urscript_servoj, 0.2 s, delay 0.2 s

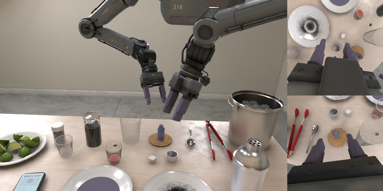R joints 1 61 -94 138 45 -36 -169, 193 -113 159, 53 44 -72, 64 -77 1, 58. L joints 86 24 -112 121 -54 -35 137, 386 12 219, 32 -27 -91, -66 -75 0, 48. Torso joints 708. Base. Camera 987 182 545, -84 -37 -40, -41 91 0
servoj([0.0217, 1.0700, -1.6384, 2.4075, 0.7841, -0.6246, -2.9507]) # right
rq_move(99) # right
servoj([1.4979, 0.4192, -1.9546, 2.1140, -0.9460, -0.6082, 2.3886]) # left
rq_move(124) # left
set_torso([0.708])
set_base([0.000, 0.000, 0.0000])

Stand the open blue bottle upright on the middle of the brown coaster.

servoj([0.0279, 1.0779, -1.6345, 2.4321, 0.7707, -0.6666, -2.9439]) # right
